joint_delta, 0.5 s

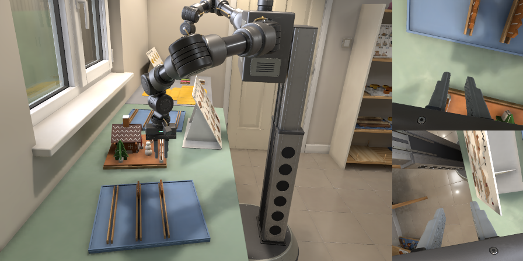R joints 123 53 -126 129 -65 42 -103, 312 -298 341, -48 24 -84, 87 3 -49, 40. L joints 85 55 -116 109 -61 -12 65, 427 385 108, 0 -1 -100, 97 23 0, 24. Torso joints 834. Base. Camera 228 1401 636, 6 -92 -38, -100 -8 3

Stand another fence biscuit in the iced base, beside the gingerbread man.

R500500500499500500499500 L457601492402560527320500 B500500500
